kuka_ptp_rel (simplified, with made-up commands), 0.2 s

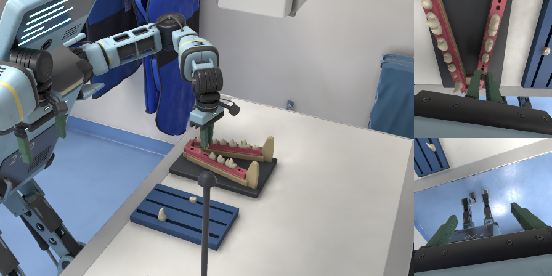R joints 149 36 -74 131 -48 97 -79, 271 -125 296, 0 0 -100, 0 -100 0, 110. L joints 137 59 -109 108 -81 84 -143, 485 316 112, 0 0 -100, -18 -98 0, 13. Torso joints 392. Base. Camera 1052 -907 1015, -35 76 -55, 90 44 3

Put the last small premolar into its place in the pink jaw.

L: PTP_REL {A1 -1.34, A2 0.03, A3 -0.29, A4 0.15, A5 -1.11, A6 -1.19, A7 0.20}
L: GRIP(0.0)
